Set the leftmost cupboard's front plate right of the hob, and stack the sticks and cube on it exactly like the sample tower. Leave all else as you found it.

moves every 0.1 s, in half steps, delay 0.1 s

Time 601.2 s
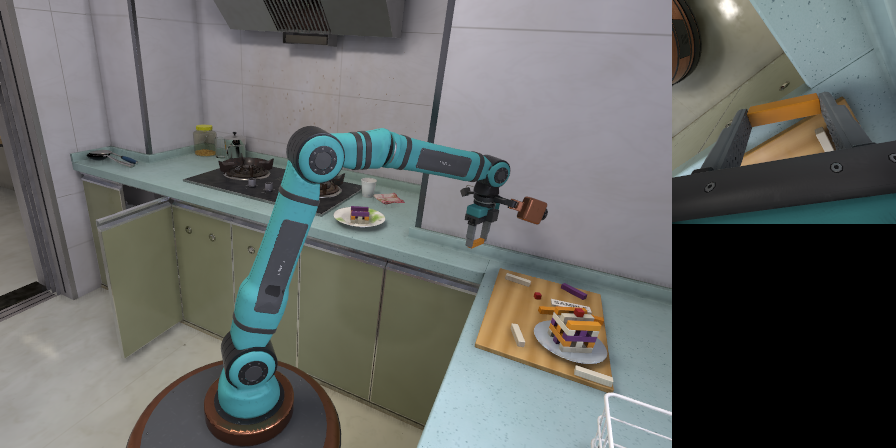C522 R611636545501600500579500561069

R357496609500528502500
R360496614502526502500
R364496618502526500500
R365496621502526500500
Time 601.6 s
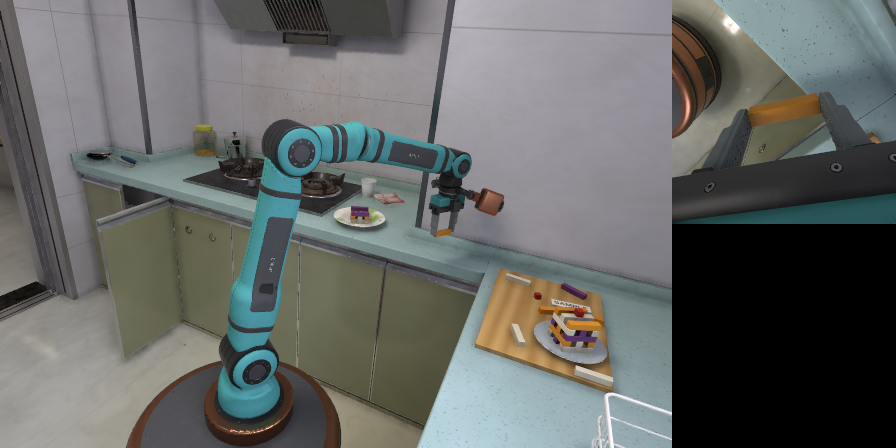C522 R589636562500600499588500548069

R369498625502528500500
R372496628502528502500
R377496633502528502500
R383498636500526502500
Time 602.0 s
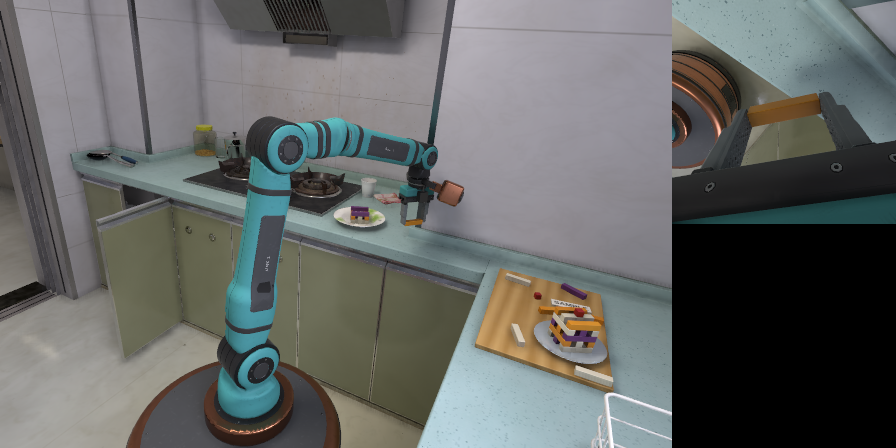C522 R566636584501600500595499532069

R386498639500526502500
R390500643502526500500
R395504646502526500500
R401506649502526500500
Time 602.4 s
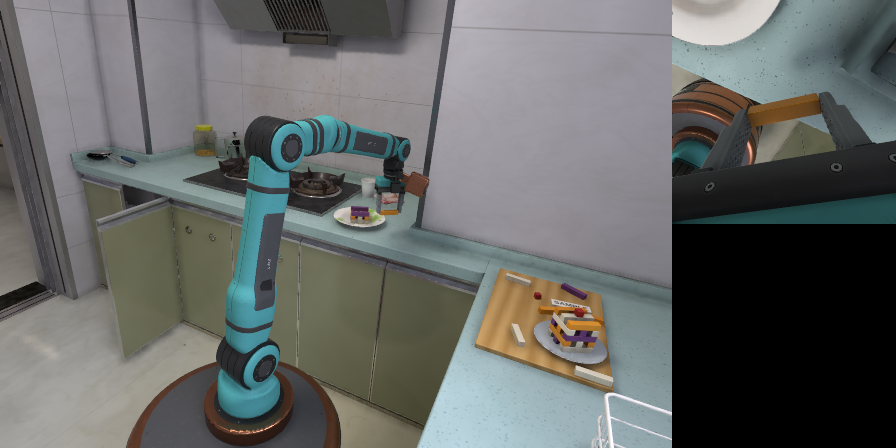C522 R548636606501600499598499518069

R410510645502526502500
R422512635502524502500
R438510611502518502500
R454508587502514500500
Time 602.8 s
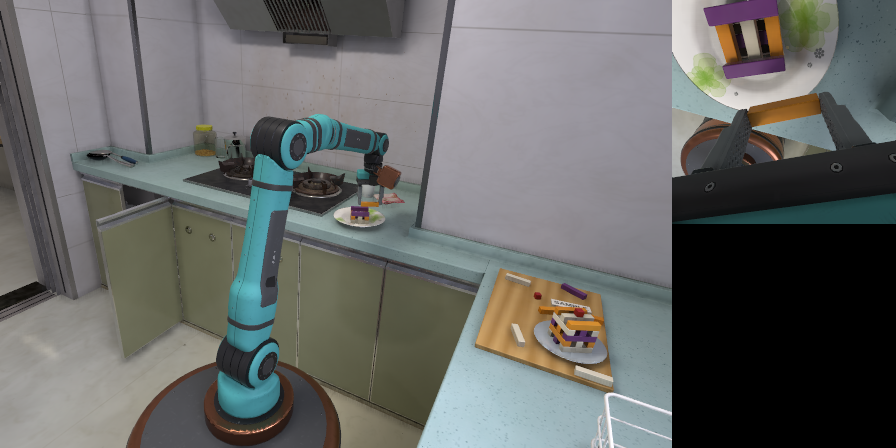C522 R536638626500600499600500505069

R471504560
R483502538502506500500
hold
hold
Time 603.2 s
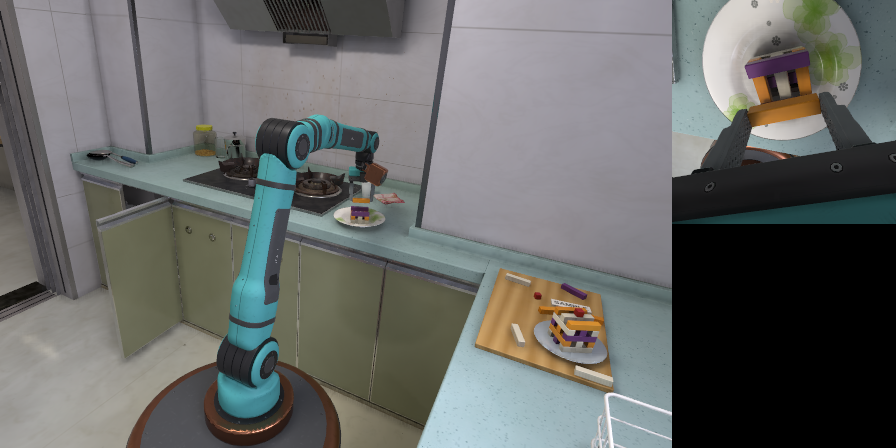C522 R530639638500600500600500499069

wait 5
R500498498
hold
hold
R500508498
R500522498
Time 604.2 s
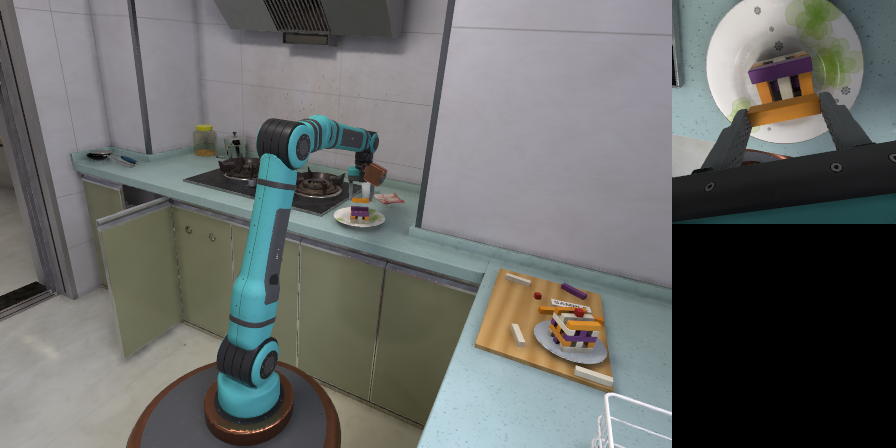C522 R530639639500600500600500498069

R500540498
R500552498
R500552498
R500544498
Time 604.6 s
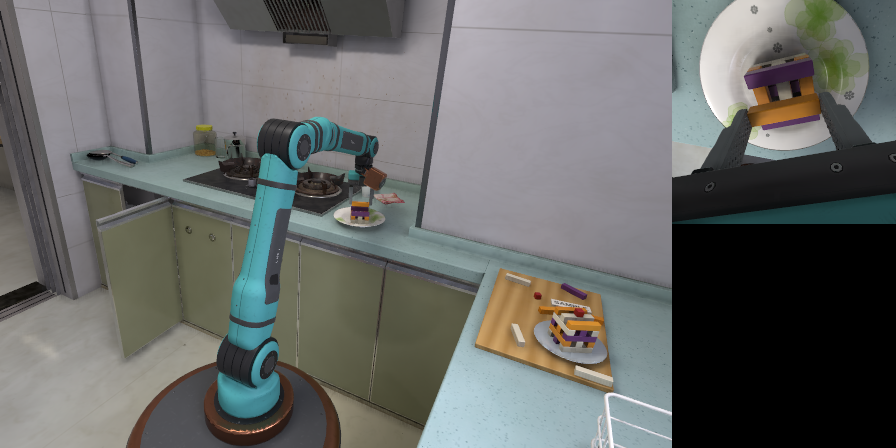C522 R530644639500600500600500498069

R498532498
R498520498
hold
hold
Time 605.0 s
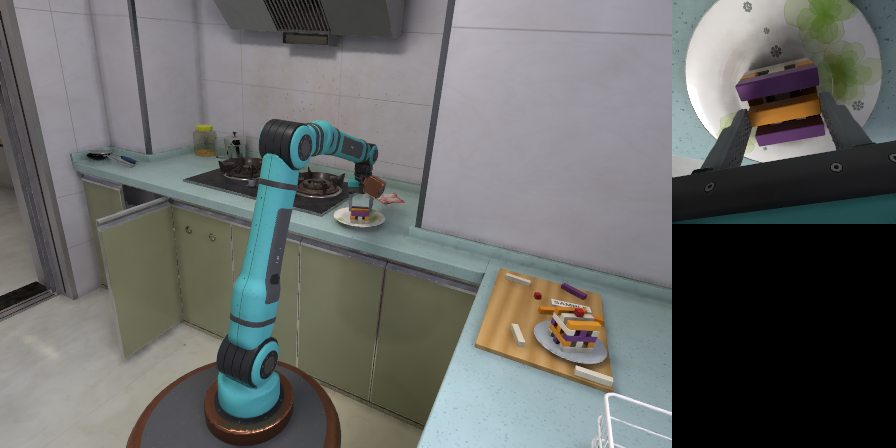C522 R530651639500600500600500498069

hold
R498498500
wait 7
R498498498500500500514
hold
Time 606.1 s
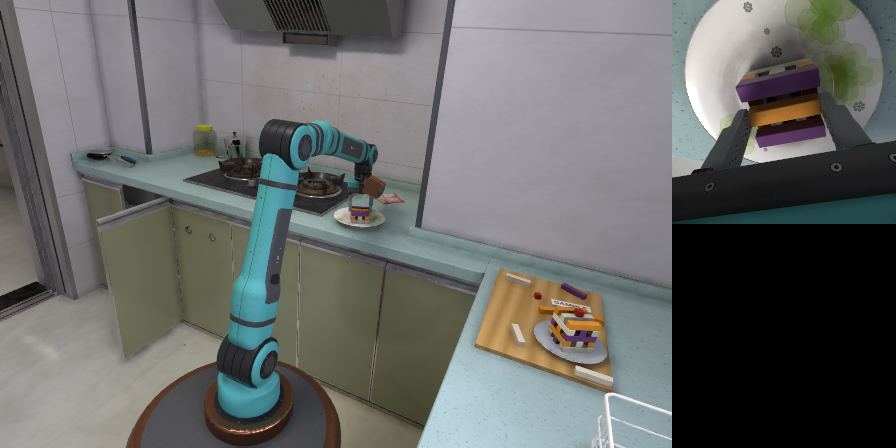C522 R530651639500600500600500498071

hold
hold
R500494498
R500488498
R503476496
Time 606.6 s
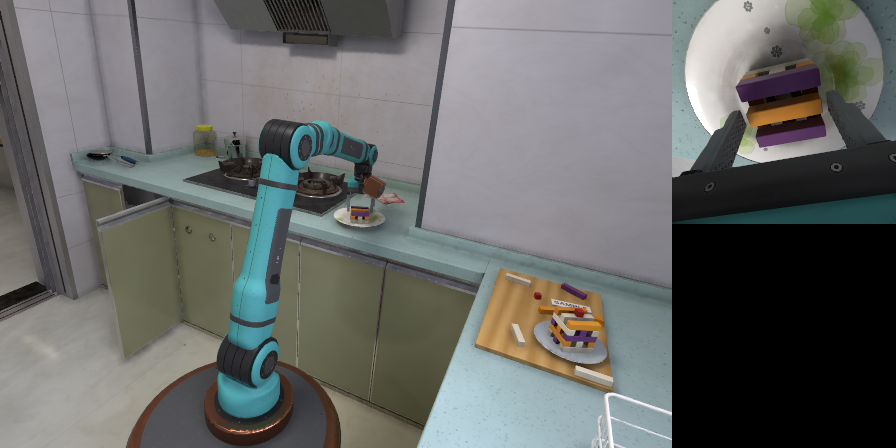C522 R530651638500600500600500498083

R506454489500498500500
R513438472498494500500
R527434436496486499500
R544442400494478499500
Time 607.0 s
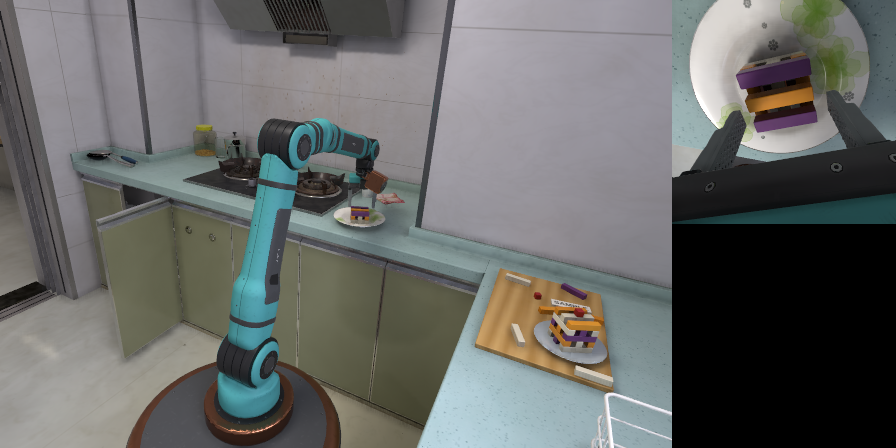C522 R532643635500600499600500501083

R560454368492472499500
R569464348492468499500
R573474338492464499500
R574482334490464498500
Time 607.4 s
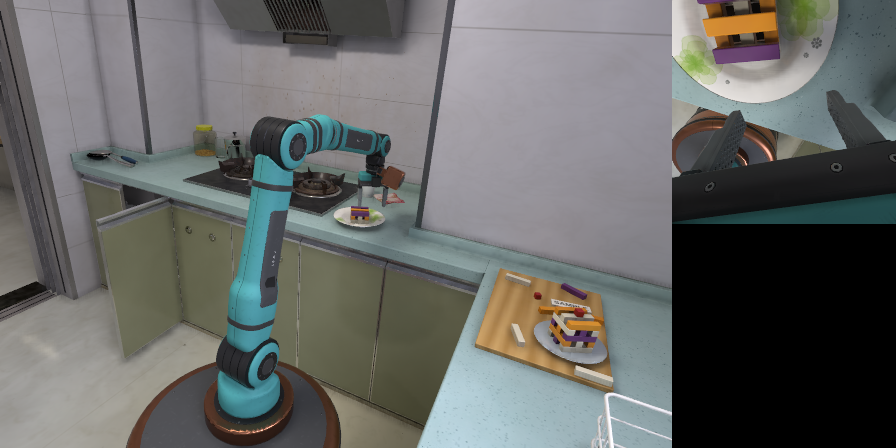C522 R540637617501600496599500515083

R576488335490464496500
R576494335490464496500
R576496335491464494500
R576498335491464494500
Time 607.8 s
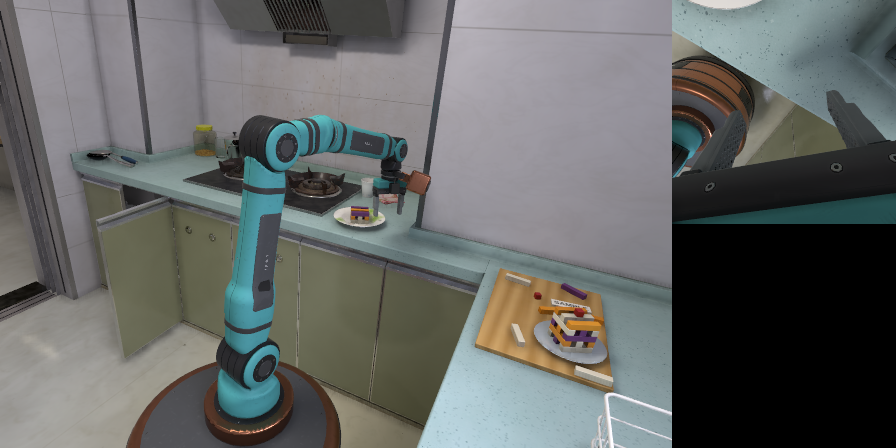C522 R554636587503600492593500537083

R576498335491464494500
R576498335491464494500
R578498335491462494500
R578498335491462492500
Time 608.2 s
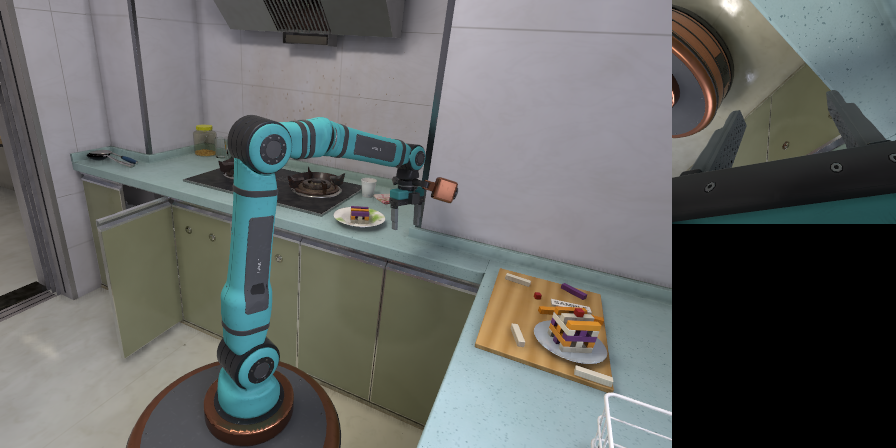C522 R566636562507599489584500555083

R578498335491464492500
R578498335492464490500
R576496335492464490500
R576496335492464490500
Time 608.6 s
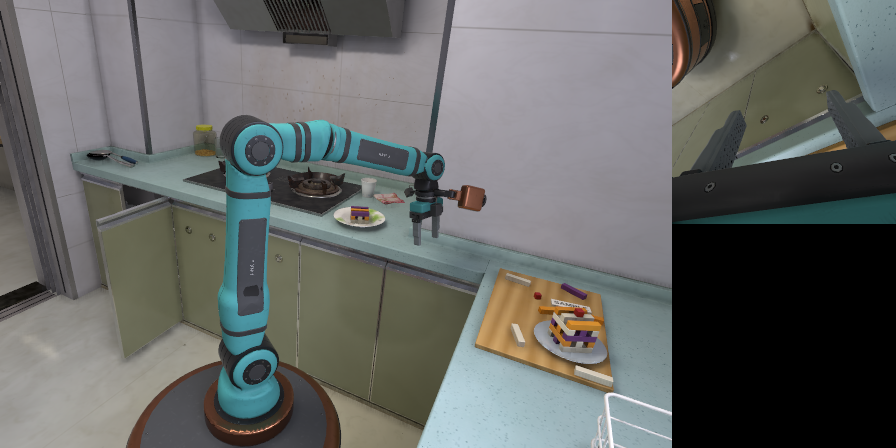C522 R578636536513598487571500570083

R578496335493464491500
R577498337493464491500
R577498337493464491500
R577500337493464491500
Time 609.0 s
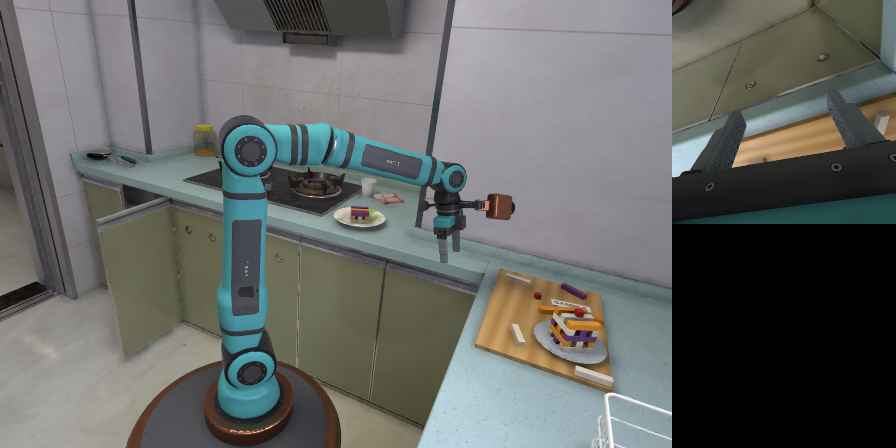C522 R590635510520597488556499583083

R577504337493464491500
R577508337493464491500
R577516339496464489500
R576524343496464489500
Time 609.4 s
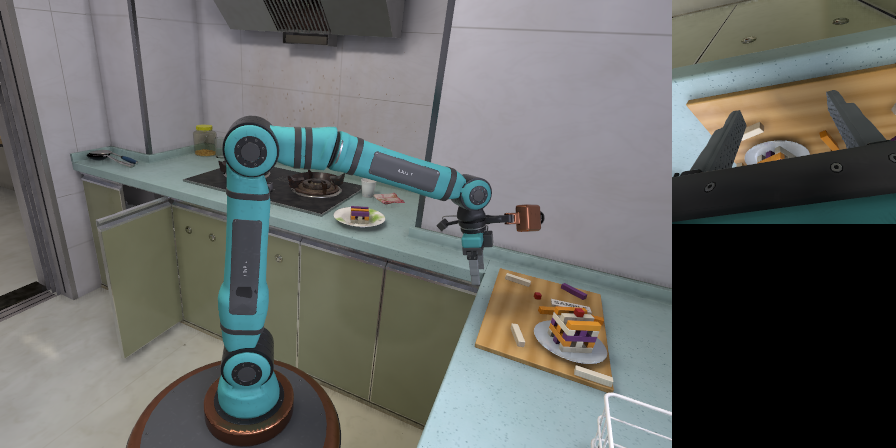C522 R602637485526596490538500592083

R570530352496466489500
R564534367495470491500
R551530393497476493500
R539524417499482494500
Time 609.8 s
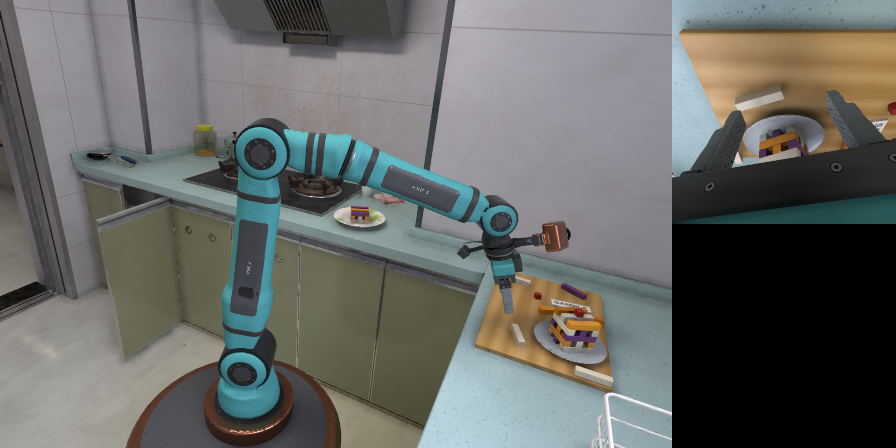C522 R611641465531595493523500597083

R524518445499488496500
R512510468
R505504485
hold
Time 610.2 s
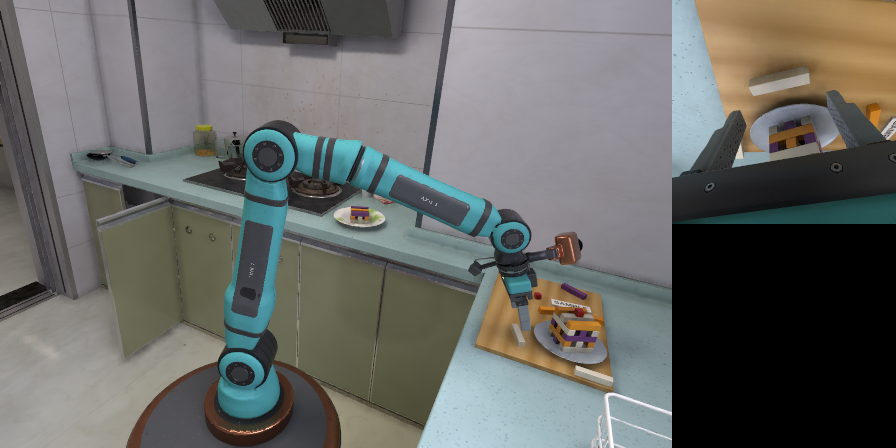C522 R616645457533594495516500599083

hold
R498498498
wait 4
R496496499
hold
hold
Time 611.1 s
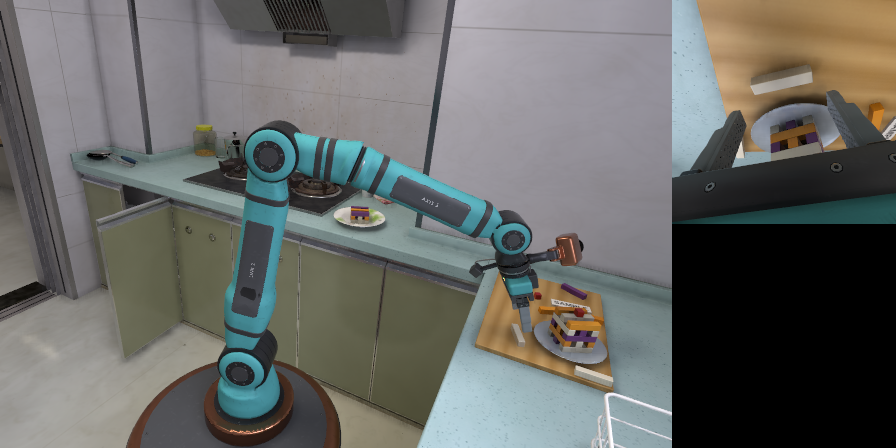C522 R616645456534594494516500599083

R496498499
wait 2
R498500500
R498512500
R498530500
R498548500
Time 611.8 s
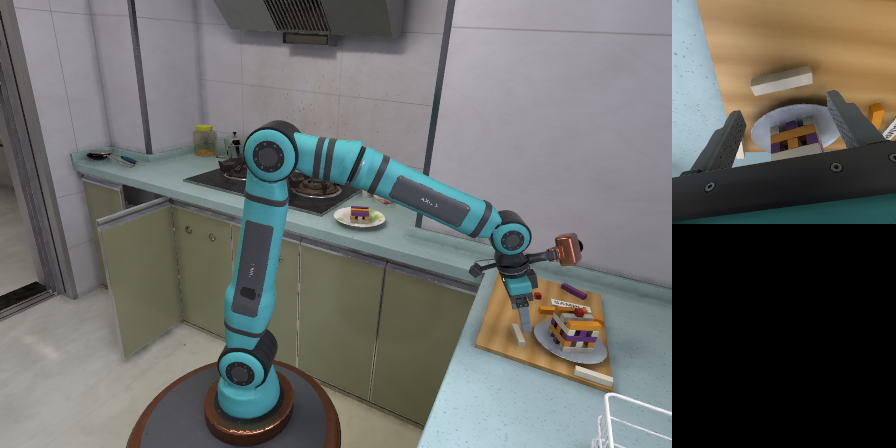C522 R616646456534594494516500599083

R498558500
R500552500
R498540500
hold
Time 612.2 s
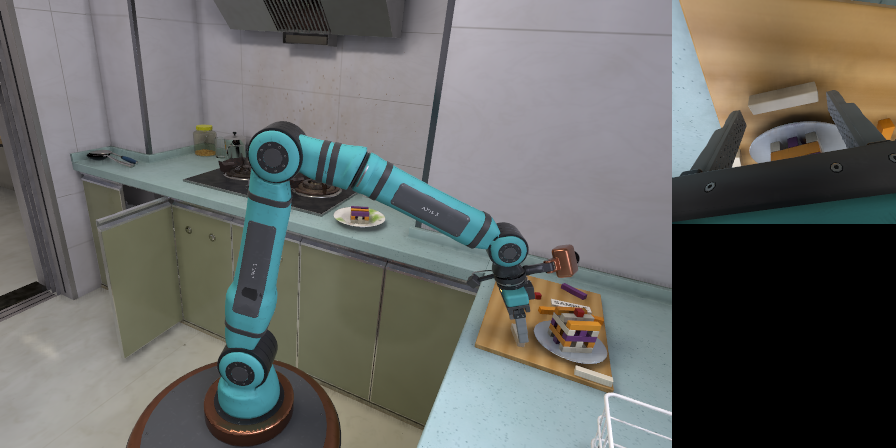C522 R616654456534594494516500599083

hold
hold
R498500498500500500497
R498498498500500500496
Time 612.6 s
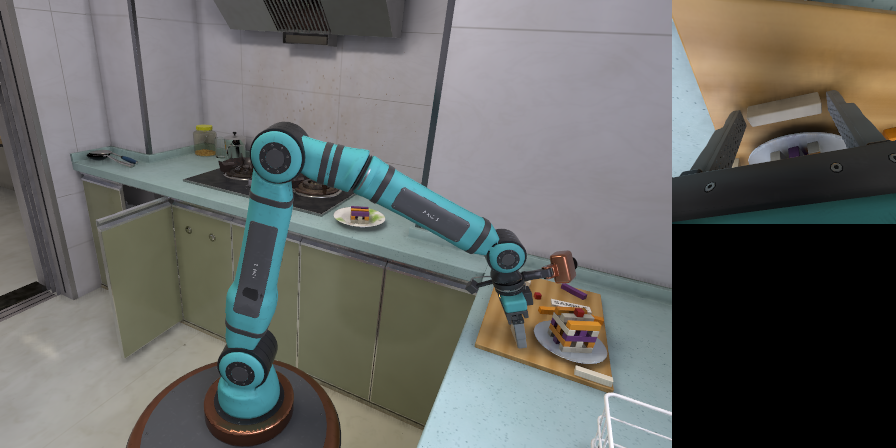C522 R616656456534594494516500599083

R498498498500500500497
hold
R498498500500500500497
hold
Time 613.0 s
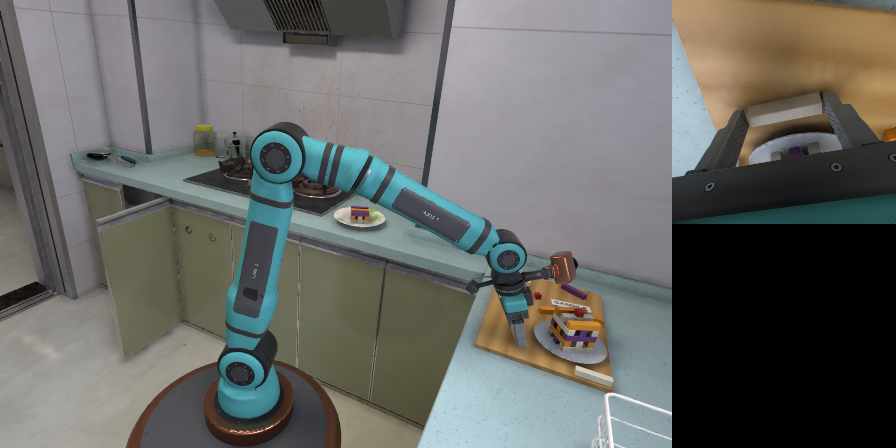C522 R616657456533594494516500599074

R498498500500500500497
hold
R496496499500500500497
hold
R498494500
R498482500500500498496
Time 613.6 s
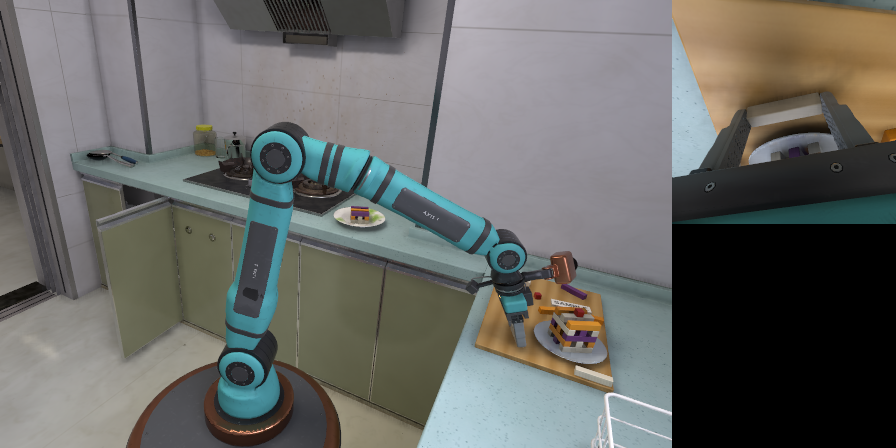C522 R616656456533594494516500599072

R498468500500500498508
R498454500
R498450500
R498460498
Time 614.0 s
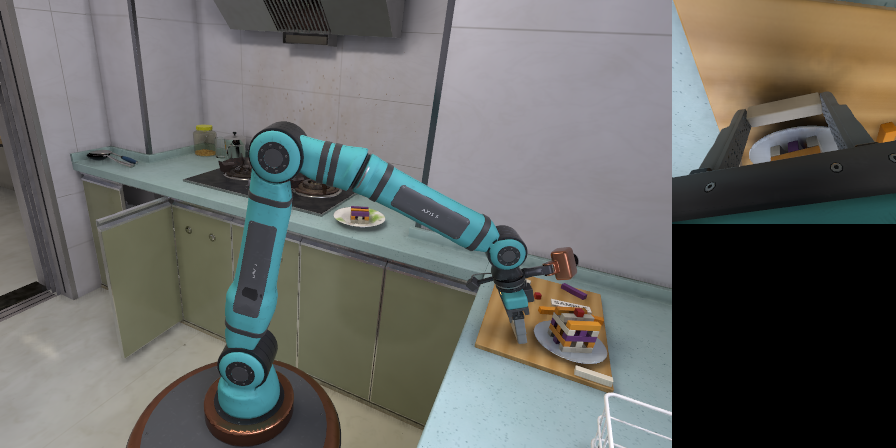C522 R616652456534594494516500599072

hold
hold
hold
hold
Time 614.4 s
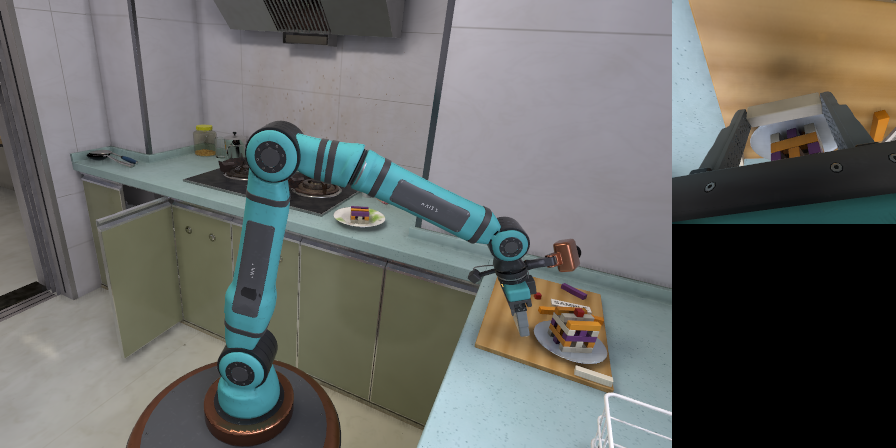C522 R616649456534594494516500599072

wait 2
R489488514
R476476532500498500500
R456456563
R437438593
R421430618500498500500
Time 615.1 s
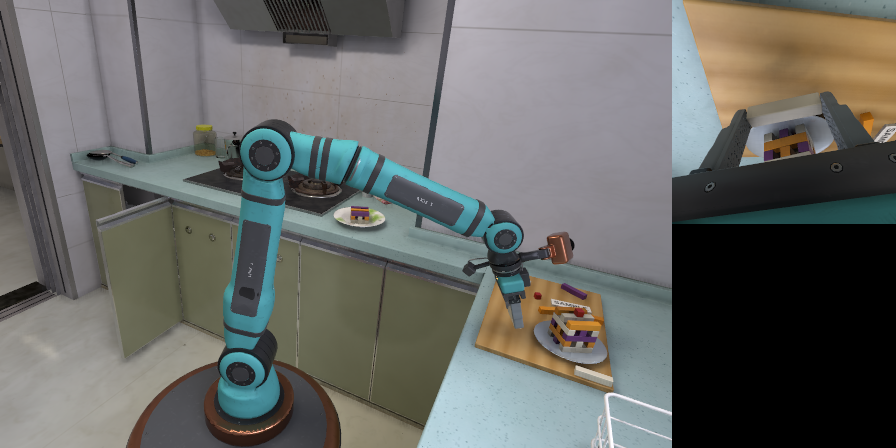C522 R611644464534594494516500599072

R410430632502496500500
R404442642
R403456648502496500500
R401472651502496500500
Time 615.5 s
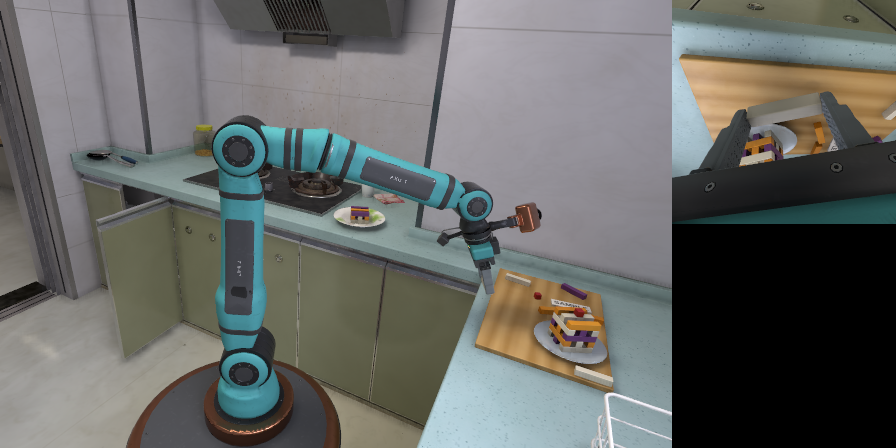C522 R597634486534594495514500599072

R402482653502496500500
R400492655502496502500
R401496657502496502500
R401498657502494502500
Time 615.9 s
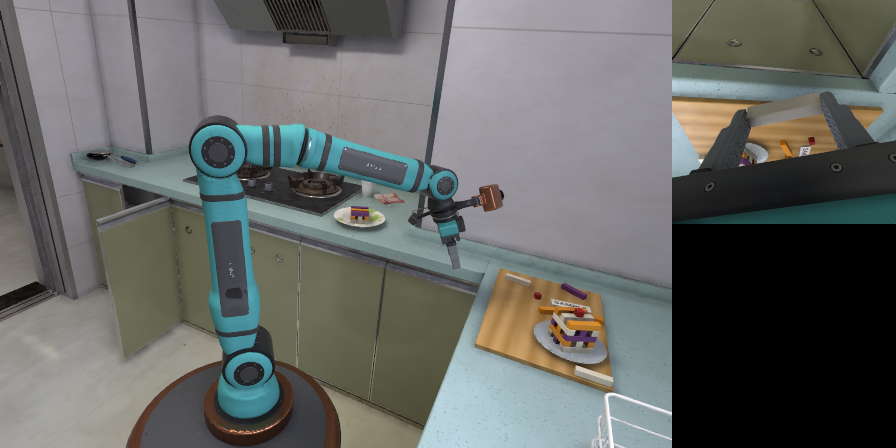C522 R582632510534594495512501599072

R403498660
R405498660502496500500
R405498660502496500500
R407500658502496500500
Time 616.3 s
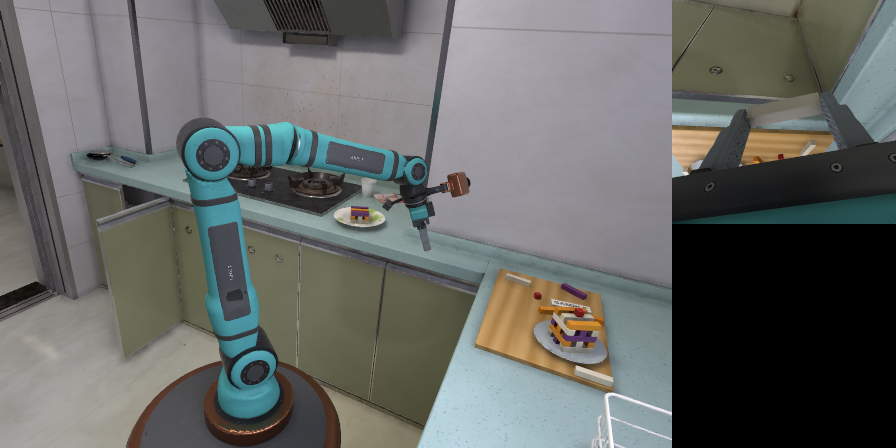C522 R567632535534594496510501599072

R409500659502496500500
R413500659502496500500
R415500660502496502500
R417500660502496502500
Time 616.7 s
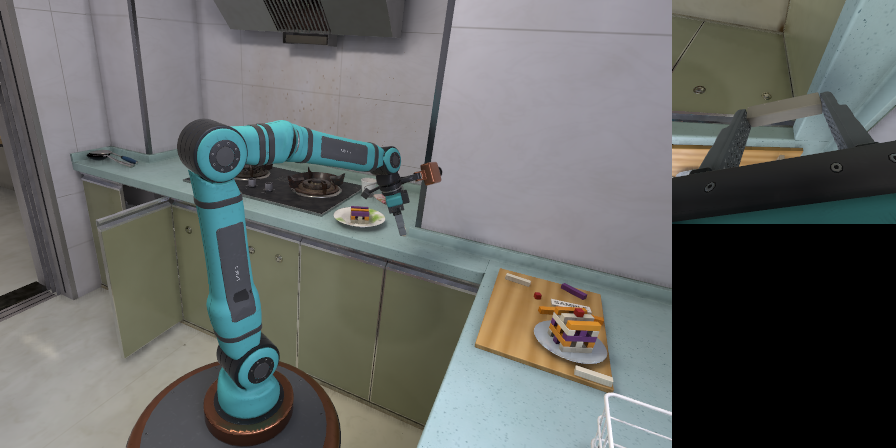C522 R554632560535594497508501600072

R417498660502496502500
R419500662502496500500
R421500663502496500500
R424500665502496502500
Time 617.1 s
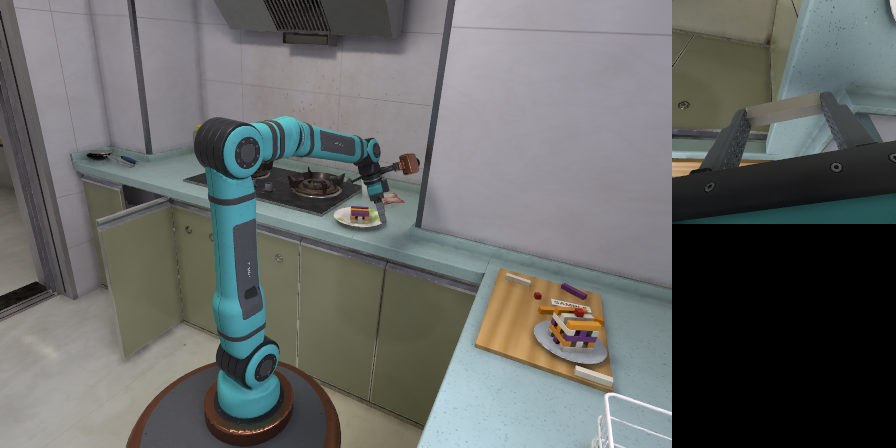C522 R542632586535594497506500600072

R426502668502496502500
R430504668502496502500
R432506669502496500500
R440508660502496500500
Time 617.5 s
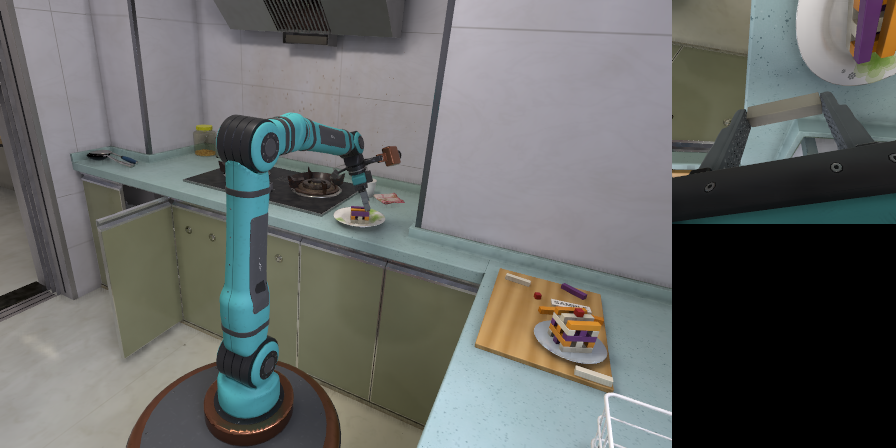C522 R531632612535594498504500600072

R448510649
R458510625502496502500
R469508598
R480504566
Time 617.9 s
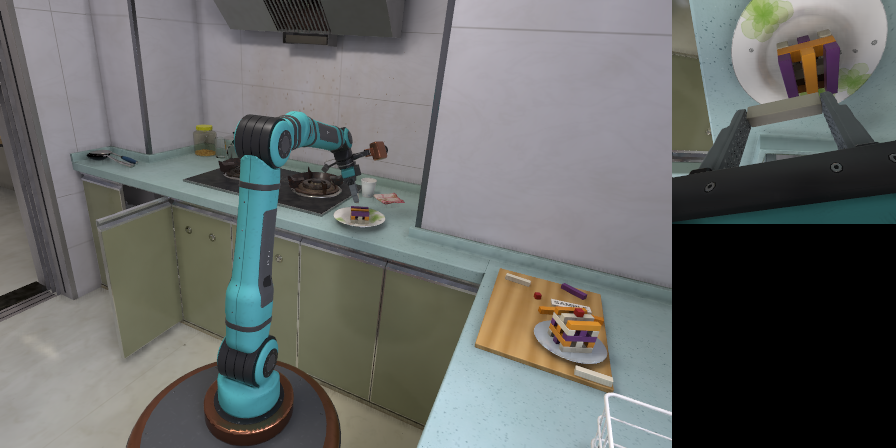C522 R524634632534594499503500600072

R489502539
R495500519500500500500
hold
hold
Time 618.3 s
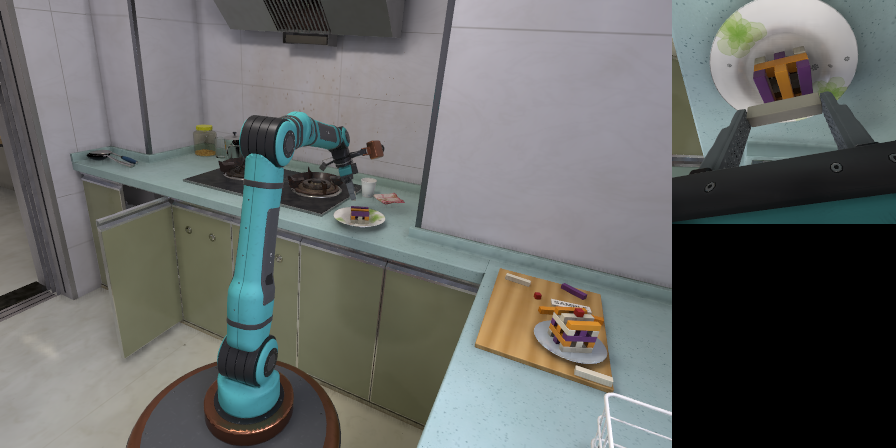C522 R522635639534594499502500600072

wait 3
R500498498
hold
R503498496
hold
hold
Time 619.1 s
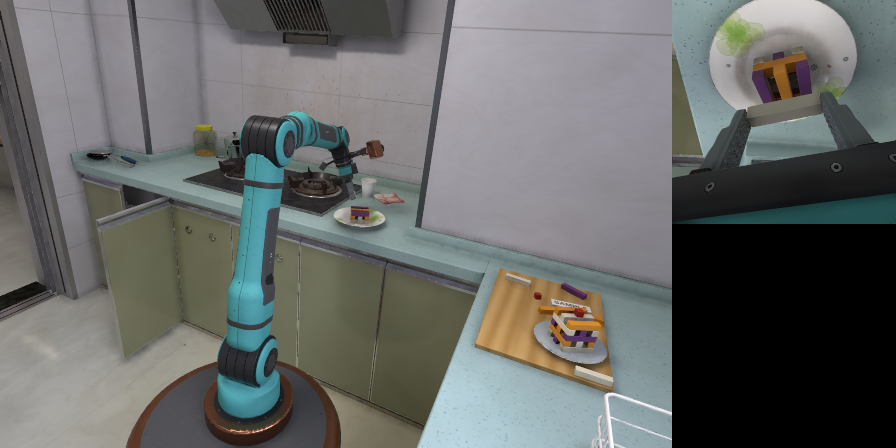C522 R522635639534594499502500600072

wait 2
R500508500
R500522500
R502540500
R502550498
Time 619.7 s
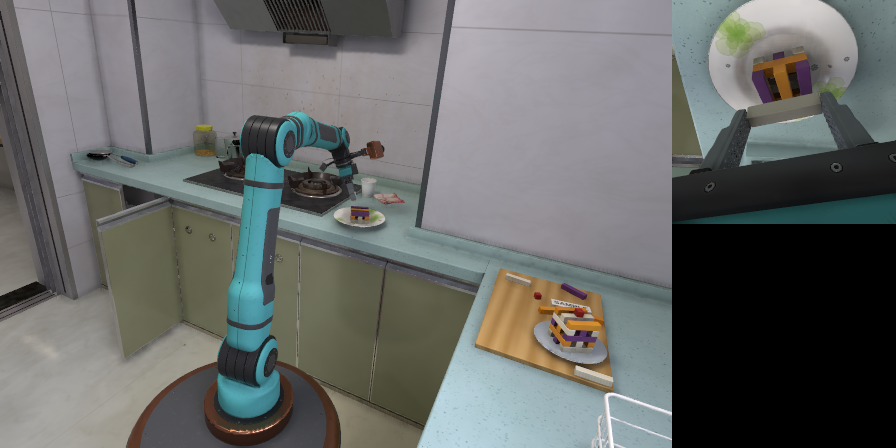C522 R523636639534594499502500600072

R500552498
R500546498
R500532498
R500520498
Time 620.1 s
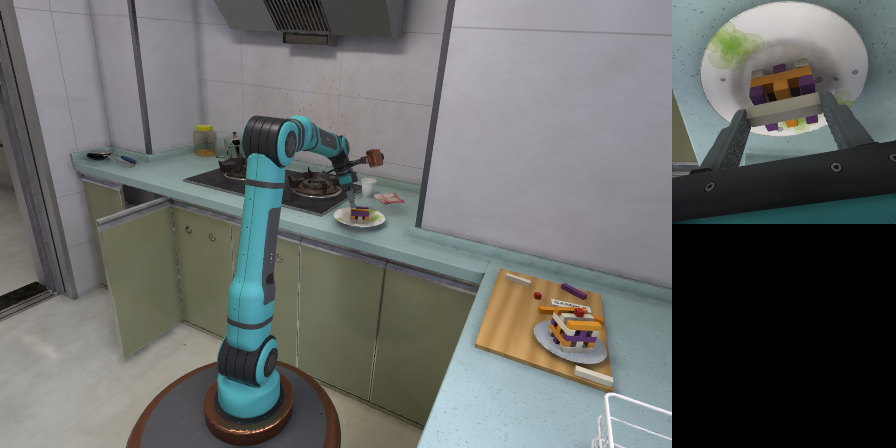C522 R523644639534594499502500600072

hold
hold
hold
R498498498500500500512
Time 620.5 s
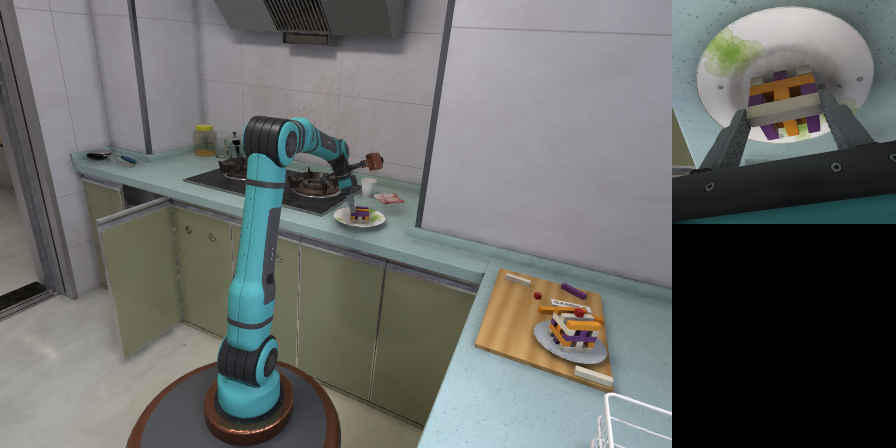C522 R523647639534594499502500600072

hold
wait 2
R500496498
R500486498
R501472496500500500497
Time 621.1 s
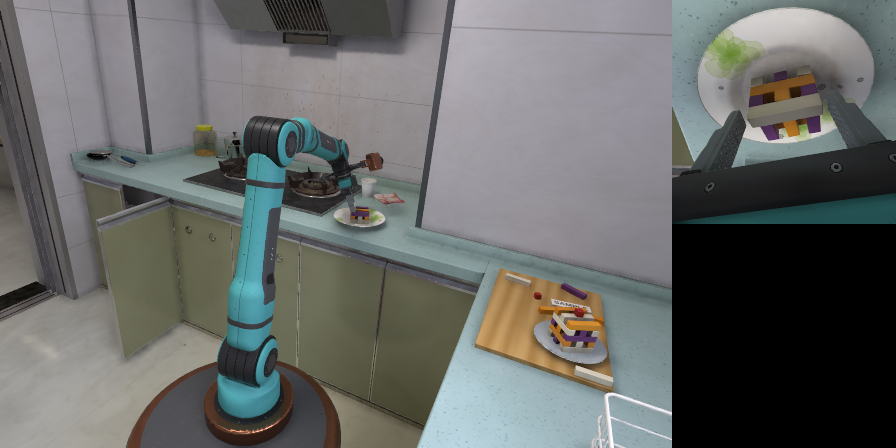C522 R523647639534594499502500600084

R498452486
R500440465500502502497
R501442425501508504500
R508452384501512506497
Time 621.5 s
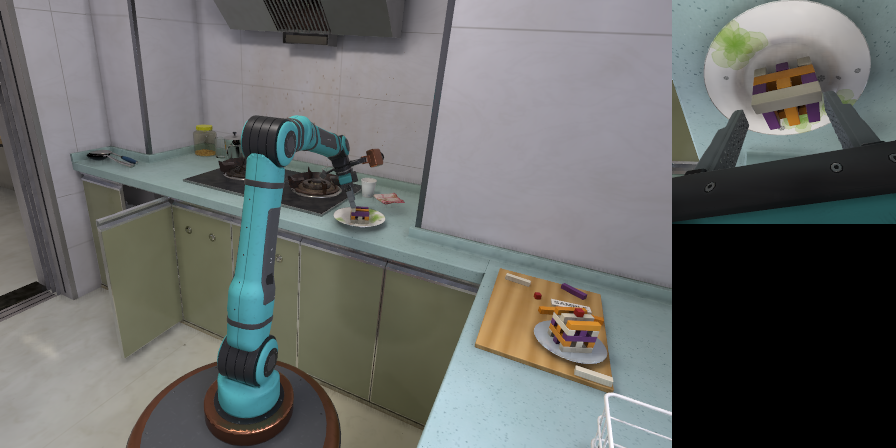C522 R523640636534594499502500600078

R523468348501516508500
R537478332501516508497
R558488329500518510500
R574492332500518510497
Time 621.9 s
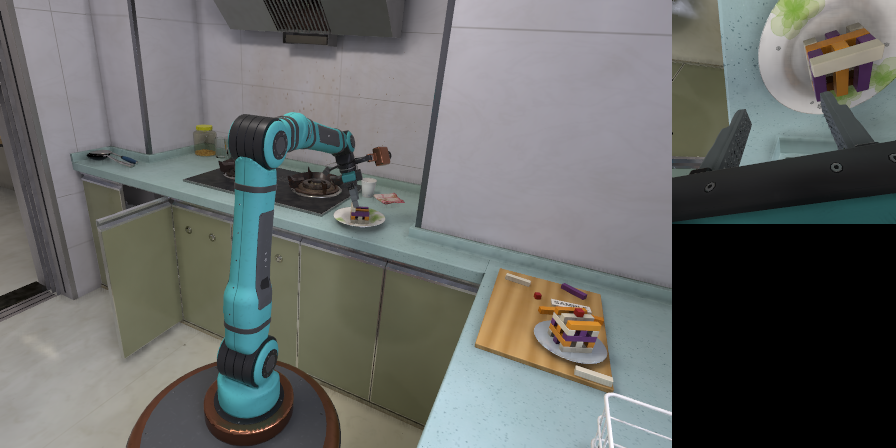C522 R526635613529596497510500599072

R593496340500518510500
R604498348500518510497
R616498358501518508500
R625498365501520508497
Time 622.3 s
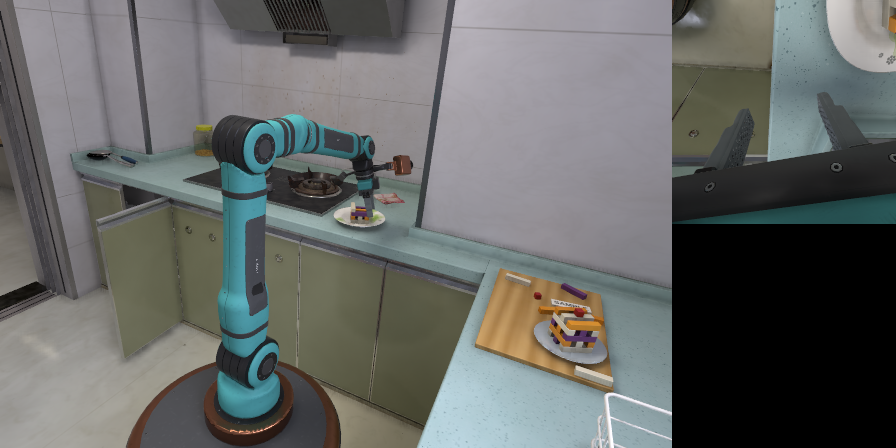C522 R540635589523597496520500598066

R636498373503520509500
R643498379503520509497
R648500386503518509500
R651500390501518508497
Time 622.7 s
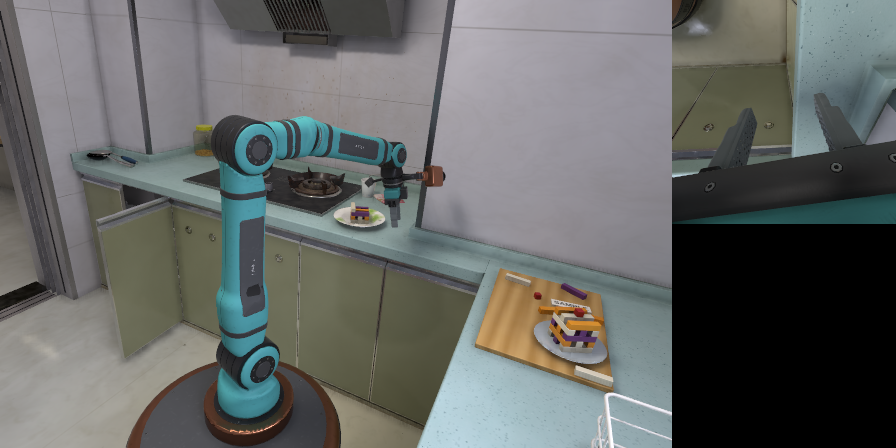C522 R558635571518598495529499596060

R654500397501518508500
R657500402503518509497
R661498406503518509500
R662498409503518509497
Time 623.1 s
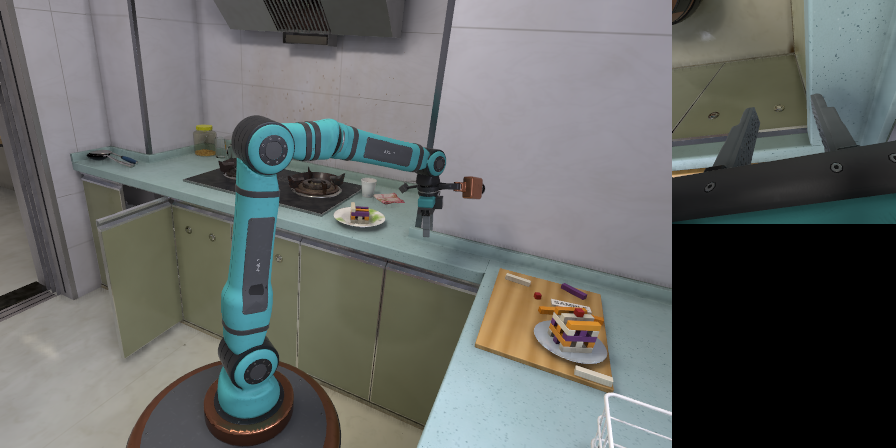C522 R582635554512599495538500592054

R663502413503518509500
R665508417503518507497
R664518423505518507500
R661526427505518507497
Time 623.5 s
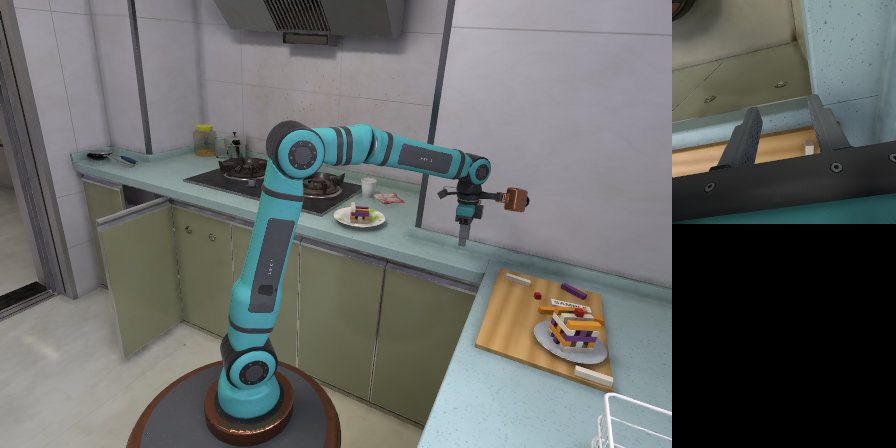C522 R611636539506600497548500587048

R650536433503518507500
R636538441503516505497
R612536453503512505500
R586528462502508502497
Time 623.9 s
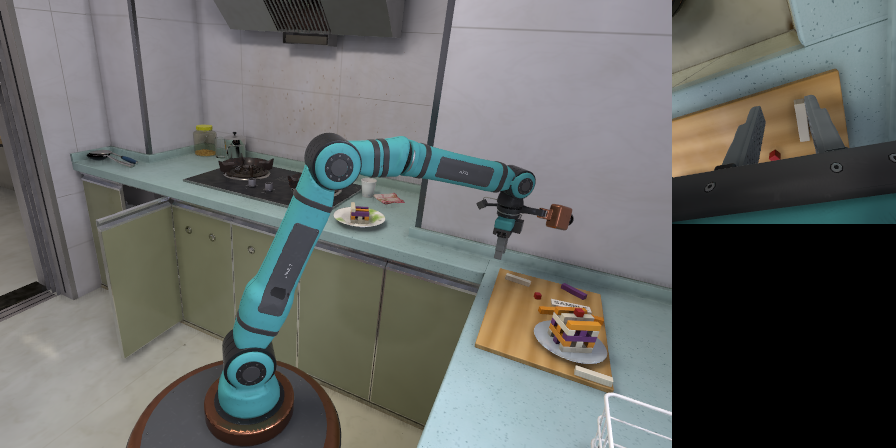C522 R634641528501600499557500582042

R557520475502506502500
R533510485500504500497
R516504493
R505500497500500498497
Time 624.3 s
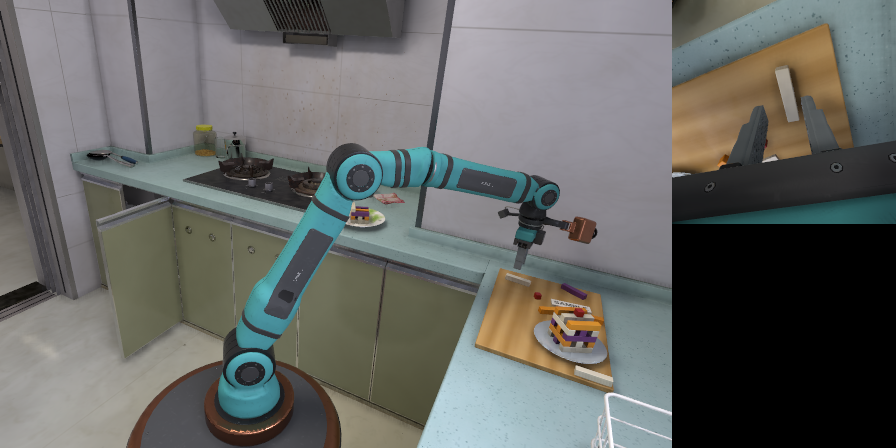C522 R644645524500600500559500580036

hold
R498498500500500500497
hold
R498496500500500500497
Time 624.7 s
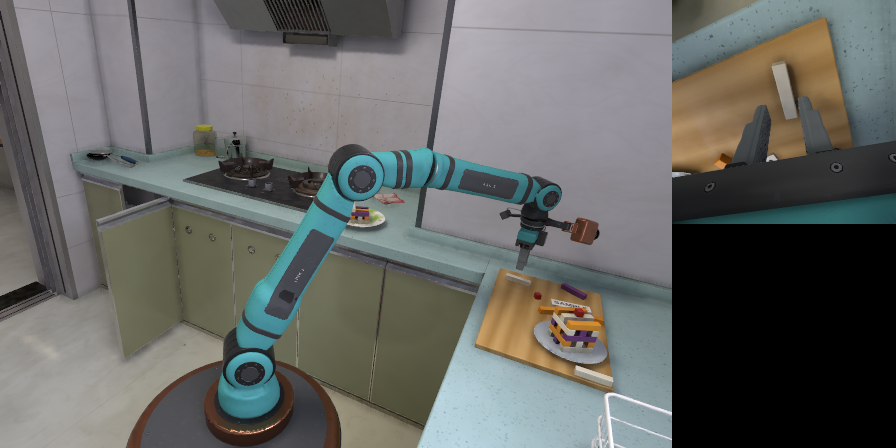C522 R645645524500600500559500580030

R500506500
R500520500
R502540498
R502556498
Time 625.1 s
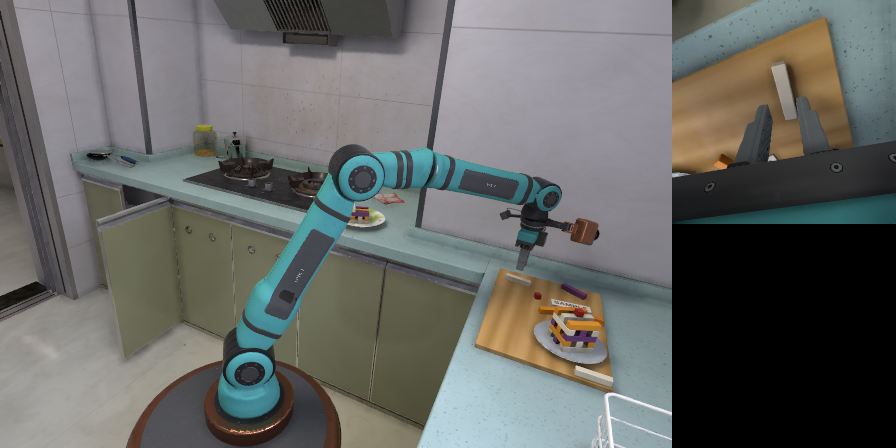C522 R645647524500600500559500580027

R500556498
R498546500
R496528499
hold
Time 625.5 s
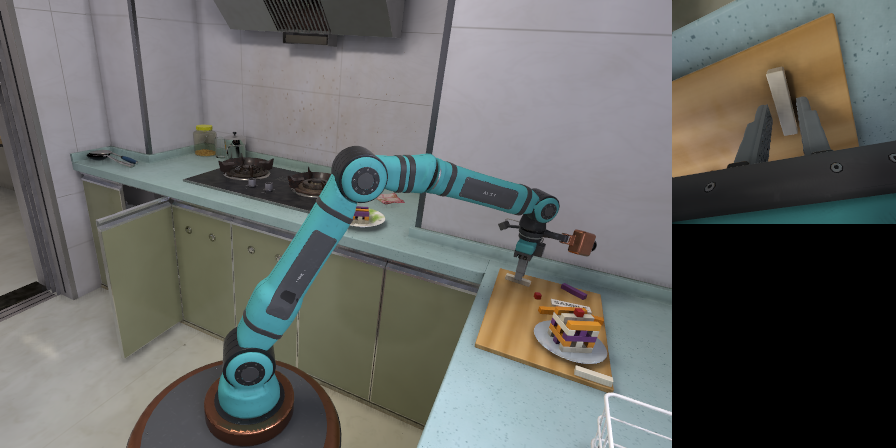C522 R645655524500600500559500581027

R498502500
hold
R498498500500500500497
R498496500500500500496
